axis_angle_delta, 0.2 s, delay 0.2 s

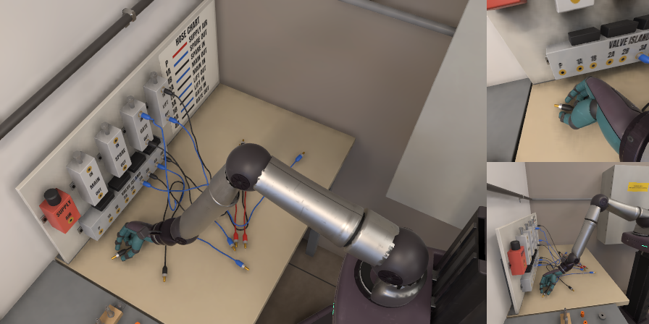R 744 0 13, 45 54 -71, 76 -64 0, 12, tips 16 28 124, 15 66 125, 6 44 74, -10 40 66, -22 40 59. Base. Camera 245 507 1280, 16 -57 -80, -96 -27 0

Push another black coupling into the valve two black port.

position: 0.0 0.0 -0.2; gripper: 0.3; thumb: -0.1 0.8 0.0; index: 0.0 -0.6 0.0; middle: 0.0 0.0 0.0; ring: 0.0 0.0 0.0; little: 0.0 0.0 0.0
